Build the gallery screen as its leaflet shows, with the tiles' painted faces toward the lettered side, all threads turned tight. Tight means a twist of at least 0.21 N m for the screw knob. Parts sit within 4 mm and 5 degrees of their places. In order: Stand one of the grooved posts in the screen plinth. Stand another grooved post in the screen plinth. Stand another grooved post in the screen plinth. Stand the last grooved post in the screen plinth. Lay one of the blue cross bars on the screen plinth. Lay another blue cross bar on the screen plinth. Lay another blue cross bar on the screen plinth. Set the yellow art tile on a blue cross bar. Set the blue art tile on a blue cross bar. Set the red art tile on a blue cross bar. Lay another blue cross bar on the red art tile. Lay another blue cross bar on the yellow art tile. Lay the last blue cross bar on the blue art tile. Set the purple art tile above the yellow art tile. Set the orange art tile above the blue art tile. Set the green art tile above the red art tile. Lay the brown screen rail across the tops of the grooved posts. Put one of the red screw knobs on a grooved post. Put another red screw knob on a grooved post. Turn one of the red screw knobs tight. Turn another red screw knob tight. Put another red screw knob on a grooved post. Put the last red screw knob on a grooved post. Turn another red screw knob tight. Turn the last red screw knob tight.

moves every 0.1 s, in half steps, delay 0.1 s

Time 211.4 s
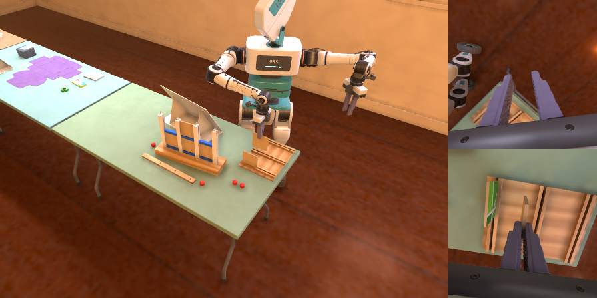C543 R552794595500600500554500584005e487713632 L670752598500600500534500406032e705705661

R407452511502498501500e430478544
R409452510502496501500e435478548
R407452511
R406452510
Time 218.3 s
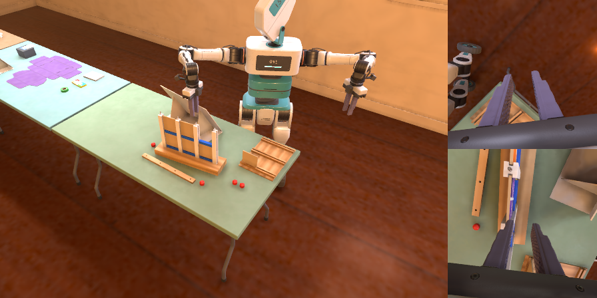C543 R468758599499600500547500588030e449702669 L670752598500600500534500406032e705705661

R602524473e527492455
R601522475498502499500e533492452
R601522475498502499500e537494450
R602522473498502499500e542496447
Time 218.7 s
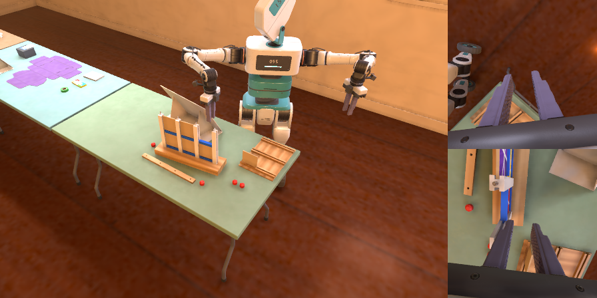C543 R487763594499600501549500587030e455701660 L670752598500600500534500406032e705705661

R602522473498504499500e549496444
R601524475e553498445
R601522475e559502444
R601522475501502498500e565502447
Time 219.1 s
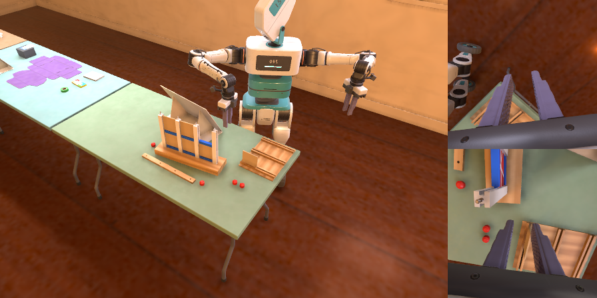C543 R510768588499600500551500586030e466700648 L670752598500600500534500406032e705705661

R601526475500504500500e570504450
R594530477498504499500e569508455
R576544481
R554560486498502499500
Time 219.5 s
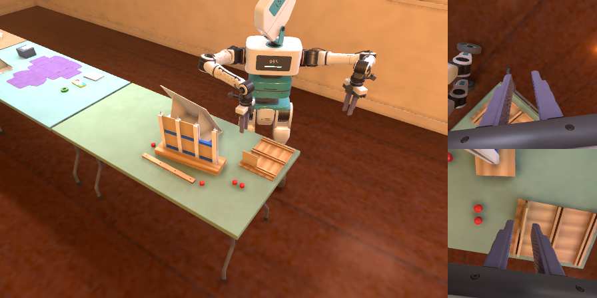C543 R532774583499600501553500585030e481701637 L670752598500600500534500406032e705705661

R530580491498504499500
R512594494
R503594500498502499500e503542492
R500582500e504534495
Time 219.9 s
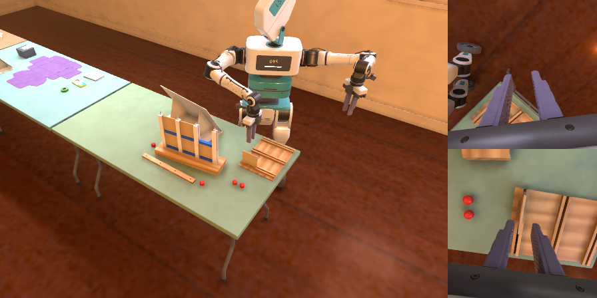C543 R540793581500600501555500584030e488712632 L670752598500600500534500406032e705705661

R500556500
R500534500500502500500
R500514500
hold
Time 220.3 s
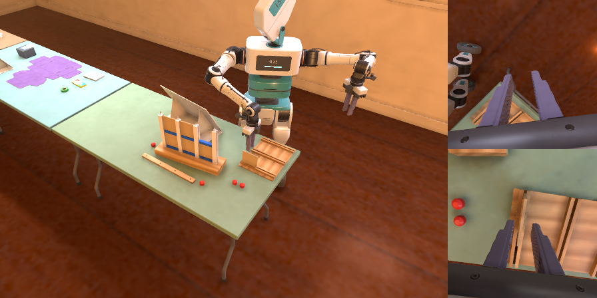C543 R540804581500600500556500583030e488716631 L670752598500600500534500406032e705705661

hold
hold
R500514500
R500532500
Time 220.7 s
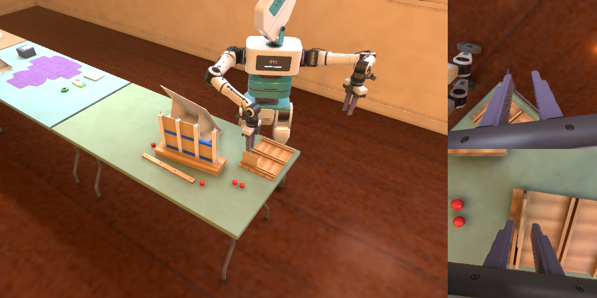C543 R540806581500600500556500583030e488717631 L670752598500600500534500406032e705705661

R500548500
R500552500
R499546502
R500532500
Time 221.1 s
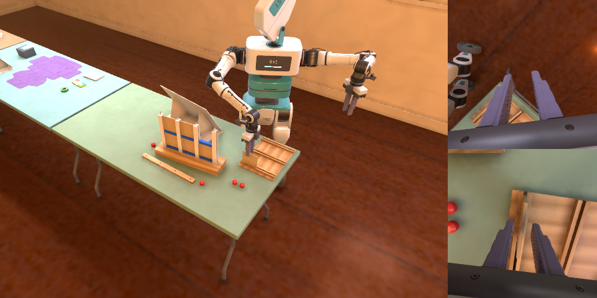C543 R540815581500600501556500583030e490722630 L670752598500600500534500406032e705705661

R500514500
R500504500
hold
hold
R500500500500500500470
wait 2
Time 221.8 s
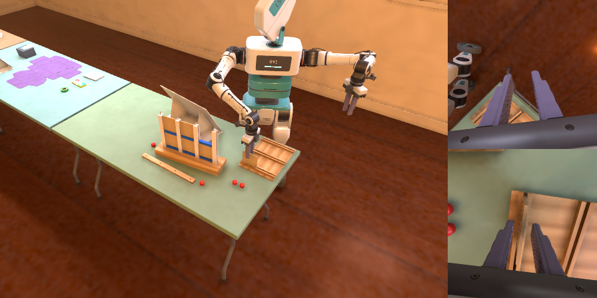C543 R540818581500600500556500583030e490724630 L670752598500600500534500406032e705705661

hold
hold
hold
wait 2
R500490500e501490498
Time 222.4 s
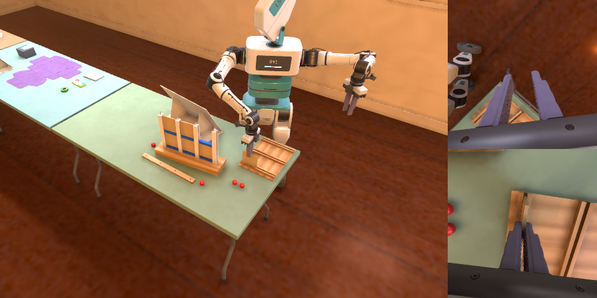C543 R540818581500600500556500583005e490724630 L670752598500600500534500406032e705705661

R500478500e497482500
R501456498e493472502
R500436500500498500500
R500418500
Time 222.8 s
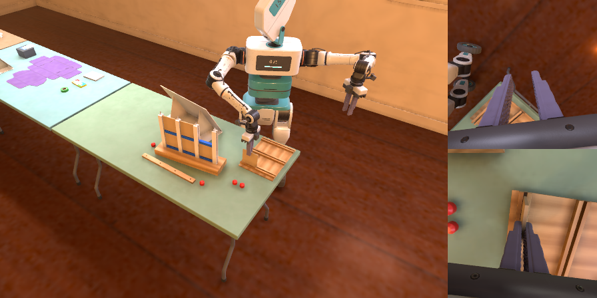C543 R540813581500600500556500583005e490720630 L670752598500600500534500406032e705705661

R500406500500498500500
R500398500502496501500e494448508
R500396500502496501500e499446507
R503396500e501450508
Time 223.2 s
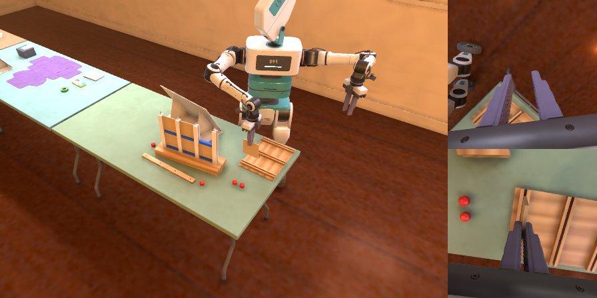C543 R540793581500600500554500584005e487710632 L670752598500600500534500406032e705705661

R500398500500498500500e501456508
R493402499500496500500e500458510
R484408500502496501500e496460515
R466420501502496501500e486466517
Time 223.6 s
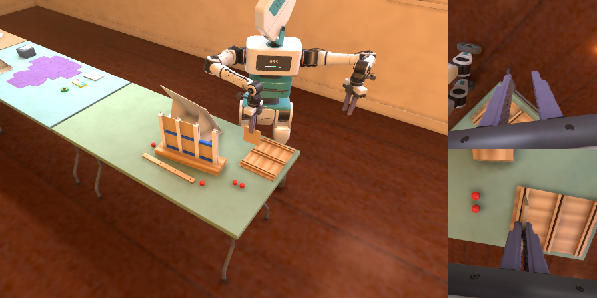C543 R540770581500600500552500585005e487700634 L670752598500600500534500406032e705705661

R446436504500496500500e473472522
R424452506
R408462507500498500500
R404466506502496501500
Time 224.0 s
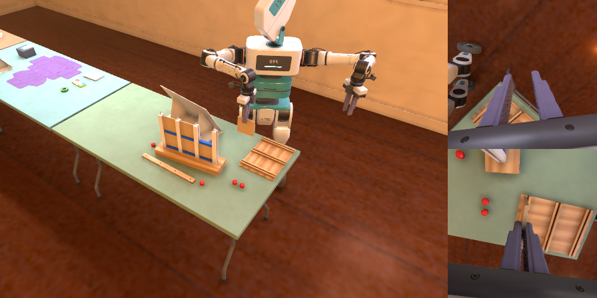C543 R528755581500600500550500587005e480694639 L670752598500600500534500406032e705705661

R403468507502496501500e456494534
R401466506502496501500e459492536
R401466506500496500500e464494533
R401466506e468496531
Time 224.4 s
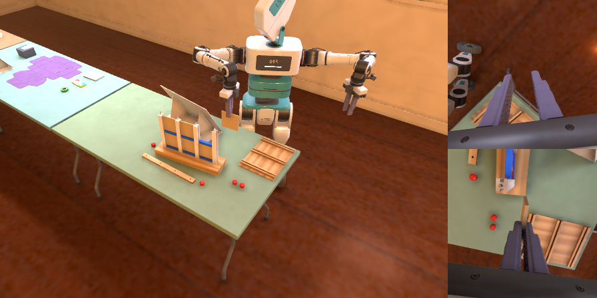C543 R504747583500600501547500588005e468693649 L670752598500600500534500406032e705705661

R404468506502498501500e473498527
R411478506500496503500e477500523
R421492507500496503500e480504520
R441510504e483510515
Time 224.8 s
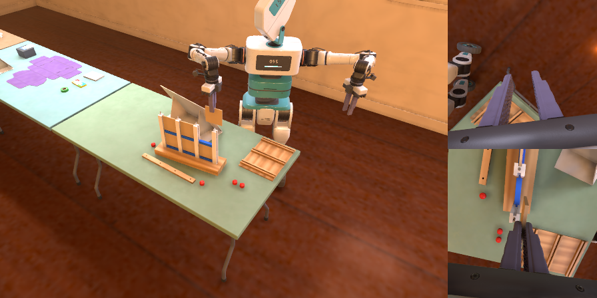C543 R486741584500600501545500589005e464693653 L670752598500600500534500406032e705705661

R462524500500498500500e485514513
R482530501
R494526501
R500516500
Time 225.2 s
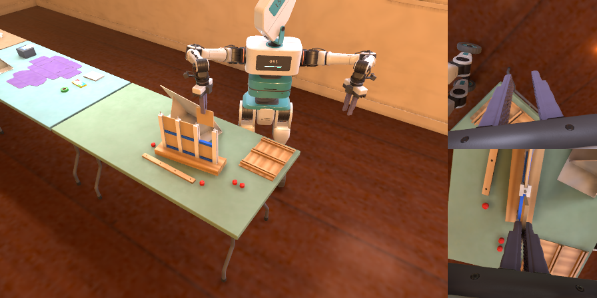C543 R476746585500600501543499590005e460696656 L670752598500600500534500406032e705705661

hold
hold
hold
R500506500500498500500
R500518500
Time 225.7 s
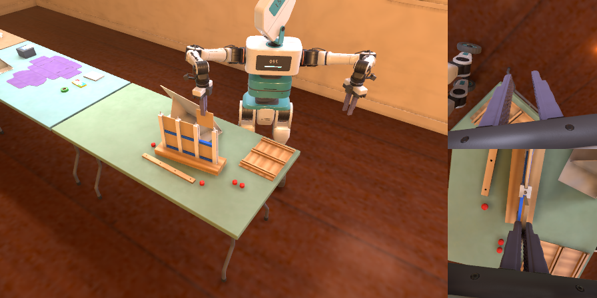C543 R476747585500600501543499590005e459696656 L670752598500600500534500406032e705705661

R500534500
R500548500
R500568500
R500584500e488528506
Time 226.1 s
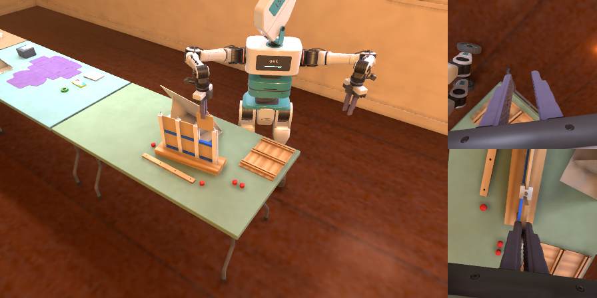C543 R476754585500600501543499590005e458699656 L670752598500600500534500406032e705705661

R500584500e490526503
R500572500e492524504
R500548500
R502526501
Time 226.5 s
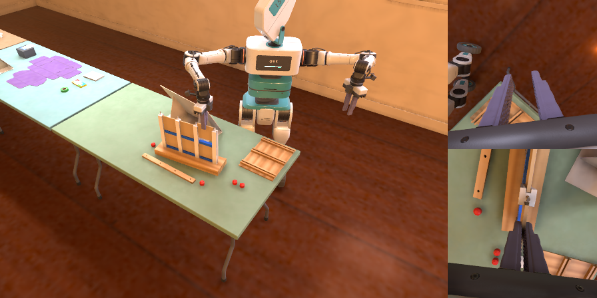C543 R476772585500600501543499590005e456705657 L670752598500600500534500406032e705705661

R500510500
hold
hold
hold
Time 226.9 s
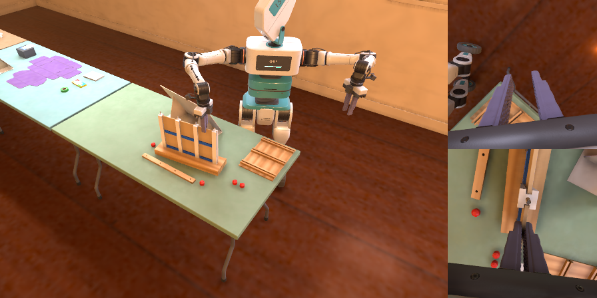C543 R476776585500600501543499590005e456707657 L670752598500600500534500406032e705705661

R500500500500500500535
hold
hold
hold
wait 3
